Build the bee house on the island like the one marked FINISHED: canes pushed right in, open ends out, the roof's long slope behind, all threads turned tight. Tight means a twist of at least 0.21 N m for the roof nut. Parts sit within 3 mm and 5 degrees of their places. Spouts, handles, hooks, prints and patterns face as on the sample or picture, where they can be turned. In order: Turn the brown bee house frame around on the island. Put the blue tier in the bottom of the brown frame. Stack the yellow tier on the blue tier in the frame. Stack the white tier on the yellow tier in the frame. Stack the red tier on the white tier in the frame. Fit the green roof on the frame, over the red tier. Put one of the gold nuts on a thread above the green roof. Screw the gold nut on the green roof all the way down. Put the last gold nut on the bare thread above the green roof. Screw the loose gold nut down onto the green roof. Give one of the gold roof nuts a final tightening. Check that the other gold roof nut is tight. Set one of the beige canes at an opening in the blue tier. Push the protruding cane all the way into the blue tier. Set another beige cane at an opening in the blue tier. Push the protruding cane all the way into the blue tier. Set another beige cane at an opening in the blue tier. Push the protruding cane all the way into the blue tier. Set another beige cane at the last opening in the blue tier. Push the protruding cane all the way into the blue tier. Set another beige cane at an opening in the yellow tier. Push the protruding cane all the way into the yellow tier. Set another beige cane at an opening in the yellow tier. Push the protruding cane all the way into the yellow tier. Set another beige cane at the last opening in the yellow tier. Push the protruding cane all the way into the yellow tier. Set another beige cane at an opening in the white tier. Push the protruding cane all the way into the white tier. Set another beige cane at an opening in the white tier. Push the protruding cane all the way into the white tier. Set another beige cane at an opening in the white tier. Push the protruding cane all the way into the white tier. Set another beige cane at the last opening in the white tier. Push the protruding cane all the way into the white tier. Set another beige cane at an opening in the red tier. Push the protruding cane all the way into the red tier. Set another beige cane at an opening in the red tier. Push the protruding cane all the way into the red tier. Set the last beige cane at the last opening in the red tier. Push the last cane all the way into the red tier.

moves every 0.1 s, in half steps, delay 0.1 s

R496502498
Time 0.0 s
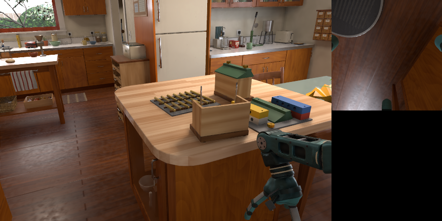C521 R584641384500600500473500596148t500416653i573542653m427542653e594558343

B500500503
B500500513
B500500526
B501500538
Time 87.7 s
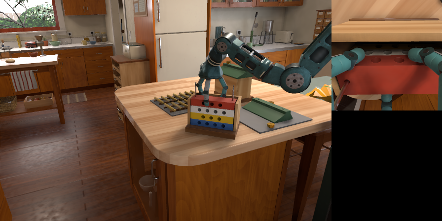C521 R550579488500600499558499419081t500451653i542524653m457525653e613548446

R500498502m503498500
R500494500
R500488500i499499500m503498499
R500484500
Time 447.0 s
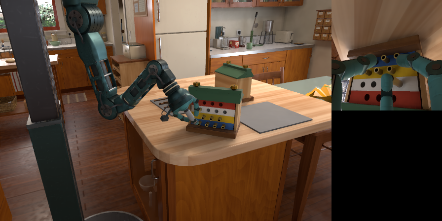C521 R531590468548580536474474593031t500474652i522513652m483510650e448580479

R516500534m489507504
R508500518m489506504
R502500504m489506504
R498500486
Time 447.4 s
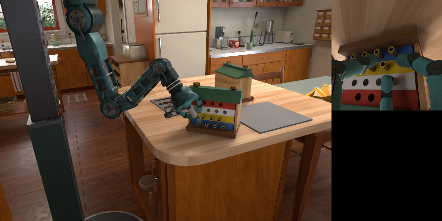C521 R532590472548580536474474593034t500474652i522513652m479512652e449580479

R496500470m490506503
R496500466
R498498470m504498499
Rm507496498
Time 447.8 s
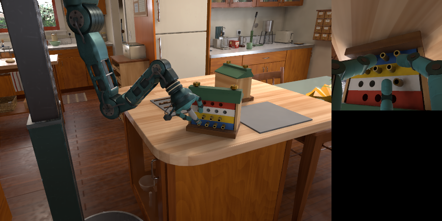C521 R532590466548580537473474593041t500474652i522513652m470517655e450580478

R500500494
hold
Rm502499499
R498500500t500497500i503502500m499501499
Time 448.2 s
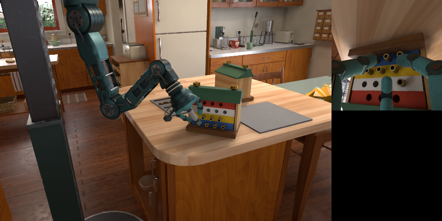C521 R532590465548580537473474593036t500474652i522513652m477513653e450580477

R490500490t500496500i504502500m497502499
R480502484m497502500
R466504492496496500500
R454504510494492498500
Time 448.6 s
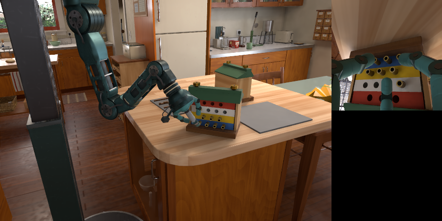C521 R528591463548580536472475593043t500470652i526515652m474515652e447581478

R444506543492488498500
R439508575488484500500
R451506599486482502500
R471504614488480504500
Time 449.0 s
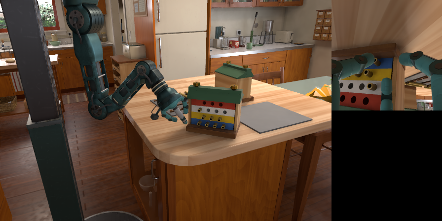C521 R516592477544583534462483591043t500470652i526515652m474515652e433582483

R491502620490480504500
R507500620490482506500
R521498620490482506500
R529498622490482506500
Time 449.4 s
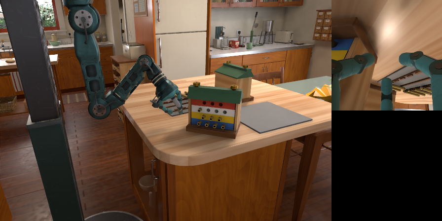C521 R516592503537587532450489586043t500470652i526515652m474515652e437582485

R535496620490482508500
R541496618490480508500
R549496613490478508500
R557496609490478510500
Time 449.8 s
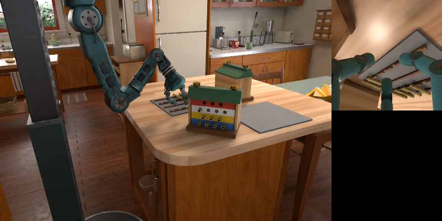C521 R524592529527592529439493579043t500470652i526515652m474515652e454578498

R565496603490476510500
R573496599490474510500
R579500595492472512500
R583504589492472512500
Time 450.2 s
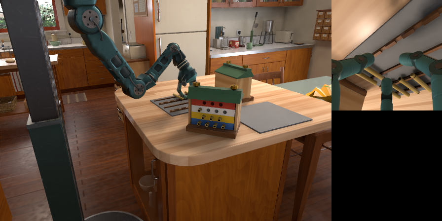C521 R539591551514596525426493566043t500470652i526515652m474515652e472566513

R581508579494474512500
R571512567496478510500
R552524547498484506500
R532534528500490504500
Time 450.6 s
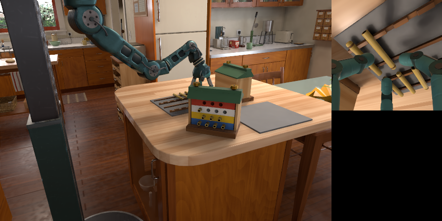C521 R554595566502598521416490554043t500470652i526515652m474515652e486549524

R514530512
R506520500
R502512498
hold
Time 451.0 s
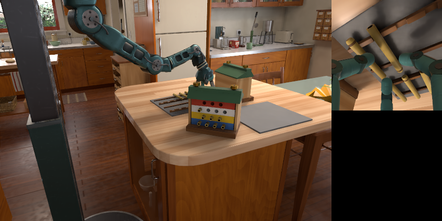C521 R555599567500598522415489552043t500470652i526515652m474515652e487547525

hold
hold
R502518498t500505500i496498500m504498500
R502536498
R500534498t500505500i496498500m504498500
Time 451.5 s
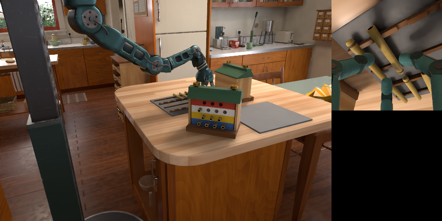C521 R556602567500598522415489552040t500472652i525514652m476514652e487547524

R502522500t500501500m501499500
R500512500t500507498i492495497m508495497
Rt500502500i499499500m502499500
Rt500505499i494497498m506496498
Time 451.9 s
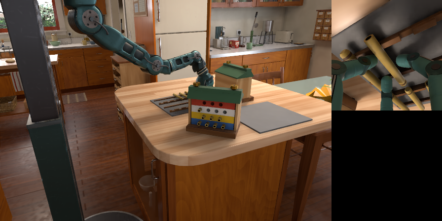C521 R556607567501598522415489552028t500478652i519511651m481511651e487547524

Rt500511496i487492494m513492494
Rt500501501i500500501m500500501
R502498500t500497501i504502502m496502502
R504498500t500499500i497498499m499501501
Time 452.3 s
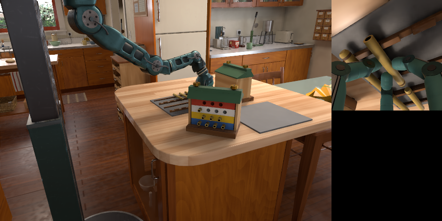C521 R556606567501598522415489552019t500482651i516509651m486508650e487547524

Rt500508497i489494495m510494496
Rt500513495i484491492m516491492
Rm513493493
Ri485491492m509495495
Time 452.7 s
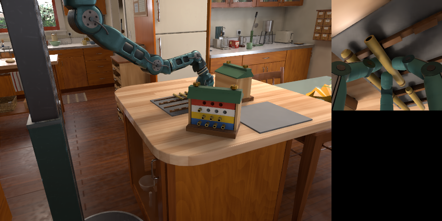C521 R556606567501598522415489552013t500486650i516509651m490506649e488547524

Ri486492493m508495495
hold
hold
R500498502
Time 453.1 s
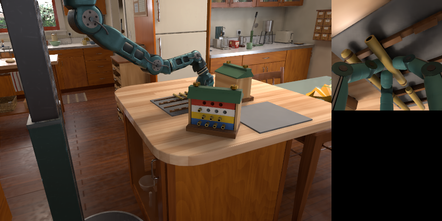C521 R556606567501598522415489552012t500487650i516509651m490506649e488547524

R500494500
R500488500
R500484500
R500480500
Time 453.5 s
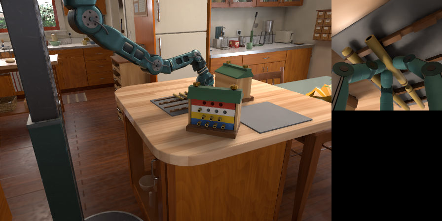C521 R556605567501598522415489552010t500489649i517510652m491505648e488547525

R498476498
R488466488498504498500
R478454474496506496500
R457456452496510494500
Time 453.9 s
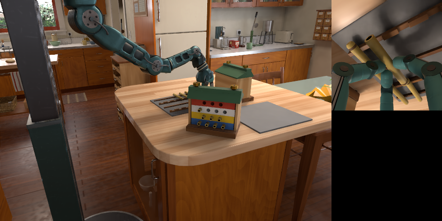C521 R555598565502598521416490554010t500489649i517510652m491505648e485550523

R437464431496516492500
R423470417494520490500
R419474409494520490500
R419480403496520490500
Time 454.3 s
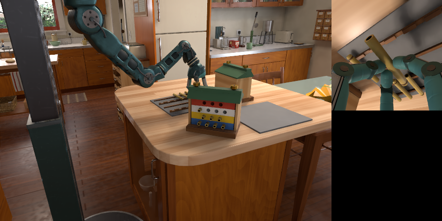C521 R541590550512598517423498564010t500489649i516510652m491505648e472565514

R423484399496522490500
R433490395496522490500
R441492389498520490500
R447494383498520492500
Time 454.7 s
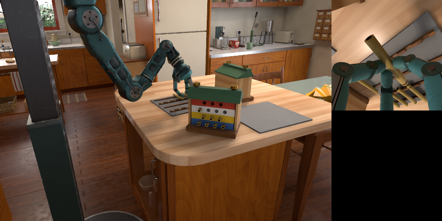C521 R526587528523596513434505575010t500489649i516510652m491505648e459576502

R451498381500522492500
R459500380502522492500
R465500378502520492500
R479500376502522494500
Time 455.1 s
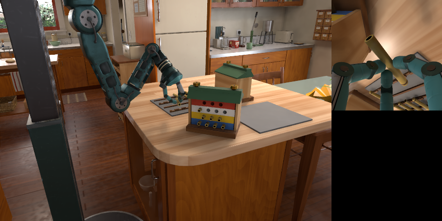C521 R516586502531594511447508584010t500489649i516510652m491505648e446581490

R493500376502524494500
R517502380502524494500
R541502384502526496500
R565502395504526498500
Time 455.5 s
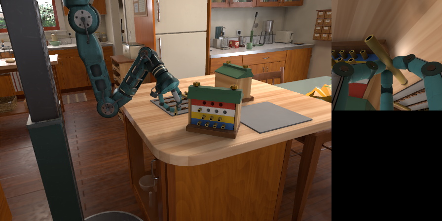C521 R517586476537593508463507593010t500489649i516510652m491505648e445581484

R579502411504526498500
R581502439504524498500
R572502471506520500500
R560502505506514500500
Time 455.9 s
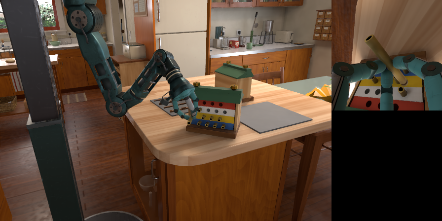C521 R532586459539592505480503598010t500489649i516510652m491505648e460577480

R548500527504510498500
R530500528502506498500
R514500520
R506500510
